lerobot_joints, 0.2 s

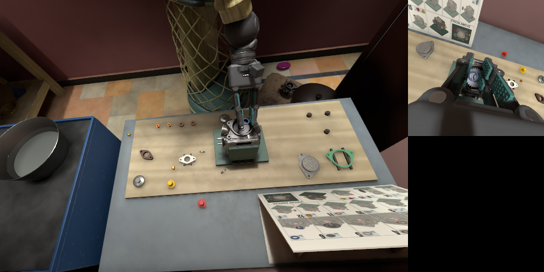R joints 146 33 -14 127 33 43 152, 633 -566 200, 51 -49 -71, -70 -71 -1, 21. Torso joints 744. Camera 785 -843 670, -39 29 -87, 74 67 -10
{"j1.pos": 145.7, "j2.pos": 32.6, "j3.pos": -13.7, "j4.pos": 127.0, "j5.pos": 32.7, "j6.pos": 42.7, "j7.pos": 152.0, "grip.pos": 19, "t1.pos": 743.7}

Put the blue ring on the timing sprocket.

{"j1.pos": 145.7, "j2.pos": 33.4, "j3.pos": -14.5, "j4.pos": 126.7, "j5.pos": 32.3, "j6.pos": 43.0, "j7.pos": 151.5, "grip.pos": 14, "t1.pos": 743.7}
